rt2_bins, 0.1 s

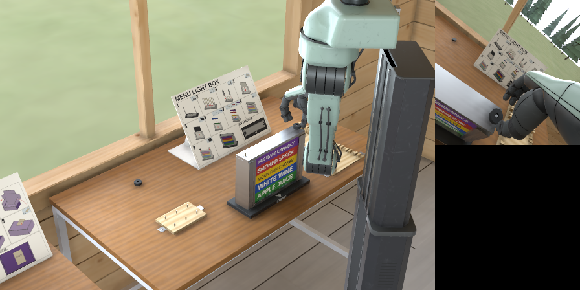R 92 -552 243, -1 0 -100, 71 -71 -1, 49, tips 18 21 148, 31 89 150, 8 89 150, -13 48 80. Base. Camera 300 1439 1344, 3 -85 -52, -100 -3 -1

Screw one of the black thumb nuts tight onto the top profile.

0 132 132 128 128 128 128 148 129 129 128 128 128 128 128 128 128 128 128 128 128 128 128
